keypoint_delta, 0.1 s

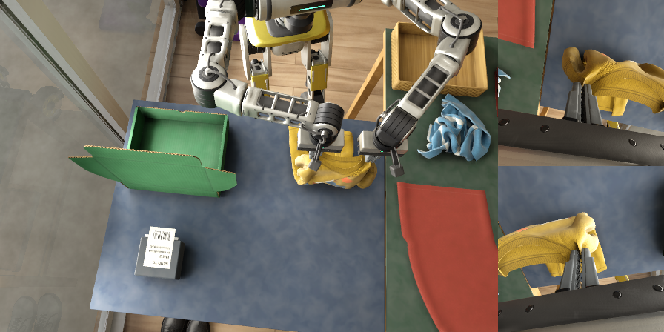R 175 1009 345, 0 100 -6, -100 1 6, 4. L 330 1010 334, 0 100 -4, -100 0 6, 3. Base. Camera 1220, 0 96 29, 100 0 0

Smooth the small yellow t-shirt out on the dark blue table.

R479500500502500499494500502 L478499494504500501495500500 B501500521
